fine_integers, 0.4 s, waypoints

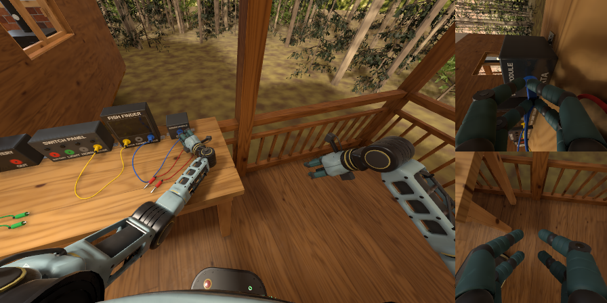R 479 -279 119, 44 24 -86, 47 -88 0, 20, tips 19 -18 131, 19 18 131, -19 18 131, -19 -18 131. L 681 269 49, 71 69 -15, -9 -12 -99, 1, tips 19 1 128, 19 -16 131, -19 -5 131, -19 12 133. Base. Camera 132 5 566, 67 5 -74, 8 -100 0
47888,-27896,11894,-28302,-7094,-7628,1984,1857,-1804,13116,1857,1800,13120,-1857,1798,13121,-1857,-1801,13092,68093,26893,4910,-16285,6688,-6039,92,1857,147,12792,1857,-1565,13089,-1857,-477,13050,-1857,1238,13267,0,0,0

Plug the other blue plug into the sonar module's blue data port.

47853,-27917,11905,-28315,-7100,-7616,2002,1857,-1854,13173,1857,1761,13130,-1857,1761,13130,-1857,-1768,13131,69149,27258,4825,-16004,6829,-5765,123,1857,127,12781,1857,-1575,13085,-1857,1426,11951,-1857,-1022,12227,-7,-2,1
